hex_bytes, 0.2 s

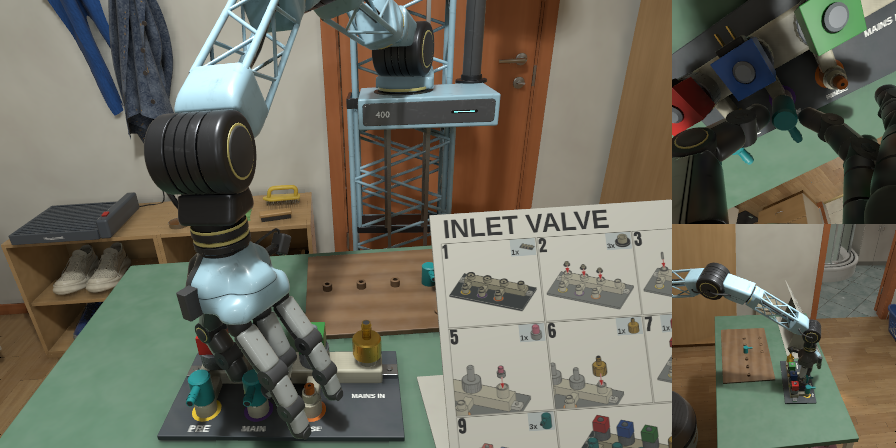R -124 389 420, 5 100 -3, 82 -6 -56, 30, tips 0 -27 175, 30 98 175, 0 26 177, -30 98 175. Base. Camera 458, -2 42 91, 100 6 0

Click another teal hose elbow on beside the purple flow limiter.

800800800800800800BD38008038088008307DC8007F88108008637C2800800800
